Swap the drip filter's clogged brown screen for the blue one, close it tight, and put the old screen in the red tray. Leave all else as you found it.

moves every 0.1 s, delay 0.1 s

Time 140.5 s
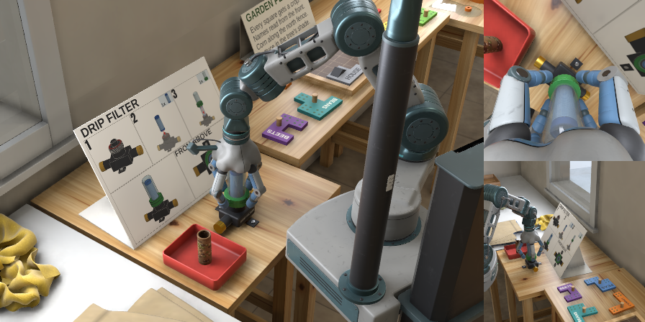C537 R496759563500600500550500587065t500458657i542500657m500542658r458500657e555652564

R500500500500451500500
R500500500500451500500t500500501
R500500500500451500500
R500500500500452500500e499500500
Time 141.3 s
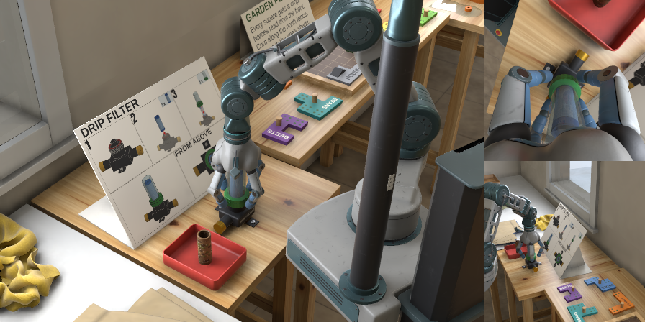C537 R496759562500600500422500563065t500458658i542500657m500542658r458500657e553650565

R501500500500499500500
hold
R500500500
hold
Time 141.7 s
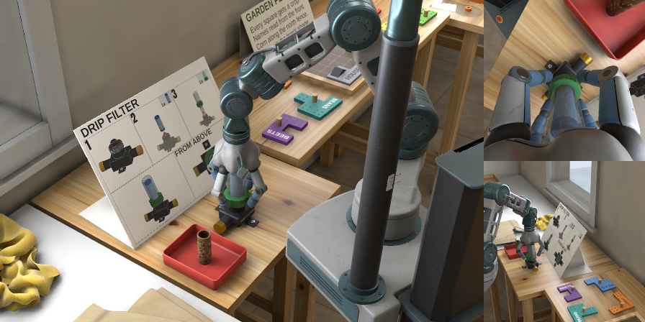C537 R496759563500600500420500560065t500458658i542500657m500542658r458500657e553650565

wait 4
R500501500t500506500i491500500m500495500r505500500
hold
R500500500500501500500t500506500i496500500m500495500r505500500
R500499500500504500500t500501500i501500500m500495500r505500500
R500500500500521500500t500502499i498500500m500499500r501500500
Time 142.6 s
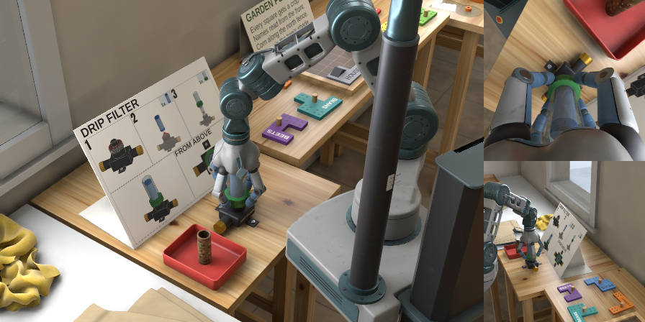C537 R496759562500600500421500561056t500463658i538500658m500538658r462500658e553650565

R500500500500538500500t500513495i481500493m500483494r516500494
R500500500500547500500t500523490i466500485m500468485r531500486e503504498
R500500500500549500500t500529487i458500478m500459478r540500479
R500499500500550500500t500528487i459500478r540500479
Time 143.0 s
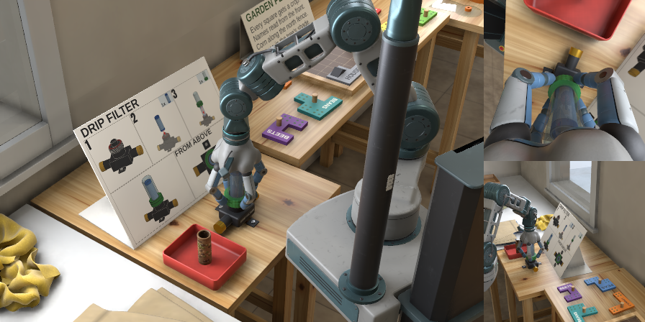C537 R496759562500600500466500594052t500465657i535500657m500536657r464500657e554651565

R500499501500549500500t500528487i458500476m500459477r540500478
R500499501500549500500
R500499500500550500500i459500477
R500499500500550500500e504504497
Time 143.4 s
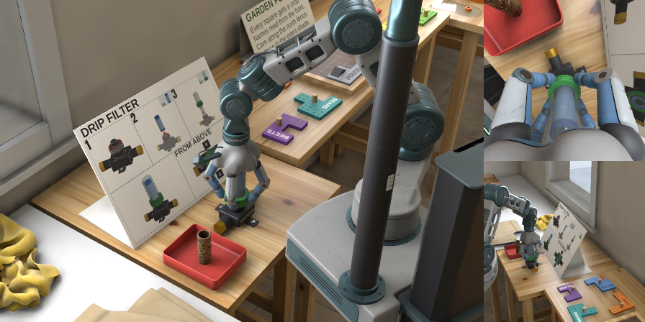C537 R496760562500600500538500592051t500465657i535500657m500535657r465500657e554652564

R500499500500546500500
R501499501500530500500
hold
R501499501500507500500i458500476m500457476r542500477
